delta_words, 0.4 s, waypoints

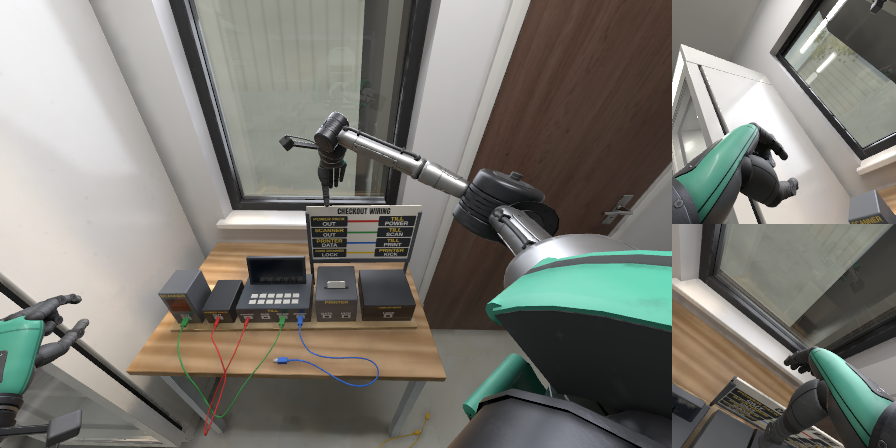R -26 302 603, 0 100 1, -2 -1 100, 96, tips 15 -12 123, 21 104 125, 4 106 125, -12 106 122, -28 104 103. L -461 356 238, -26 47 85, 14 88 -44, 17, tips 15 -24 124, 15 -69 126, 6 -43 74, -10 -40 66, -21 -39 60. Base. Head -32 34. Camera 1530, 0 57 82, 100 0 0

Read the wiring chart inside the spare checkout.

R right 1 down 46 near 6 tipaway 0 close 28t500515501i500478501m500481500r500480500l501489506 L right 0 open 1t500500500i500500500m500500500l500500499 B500500500
